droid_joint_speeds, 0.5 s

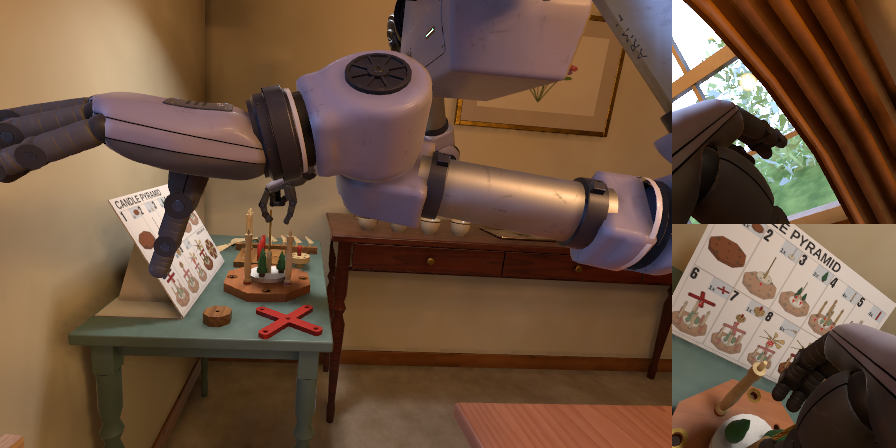R joints -35 34 130 5 -57 37, 325 -374 211, 3 0 -100, 98 -17 3, 32, tips 15 23 124, 23 71 125, 5 70 125, -11 40 65, -27 38 59. L joints -36 22 134 -29 -33 60, 388 333 342, 61 -1 -79, -77 -26 -58, 96, tips 15 12 123, 26 -105 124, 5 -106 125, -16 -106 122, -40 -102 103. Torso joints 679. Base. Camera 225 601 406, -6 -98 -20, -100 4 7

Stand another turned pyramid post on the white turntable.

[0.56, 0.32, -0.43, 0.48, -0.11, -0.04, 0.66, 0.000, 0.000, 0.000, 0.000, 0.000, 0.000, 0.000, 0.000, 0.000, 0.000, 0.000, 0.000, 0.000, 0.000, 0.000, -0.01, 0.00, 0.00, -0.01, 0.00, 0.00, 0.00, 0.000, 0.000, 0.000, 0.000, 0.000, 0.000, 0.000, 0.000, 0.000, 0.000, 0.000, 0.000, 0.000, 0.000, 0.000, 0.000, 0.000, 0.000, 0.000]
